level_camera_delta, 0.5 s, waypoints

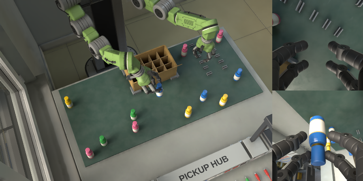R 38 1379 749, 52 85 -6, 11 1 99, 31, tips 19 -23 146, 18 23 147, -18 18 147, -18 -17 147. L 304 1488 998, -1 100 0, 81 1 -59, 30, tips 18 23 146, 18 -23 146, -18 -23 147, -18 22 147. Base. Camera 1647, -4 88 47, 100 4 0

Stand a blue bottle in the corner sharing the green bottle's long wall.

R516447585500458499501t500500500i500500499m500490496r500511496 L500500500500500500499t500500500i500501500m500500500r500500500
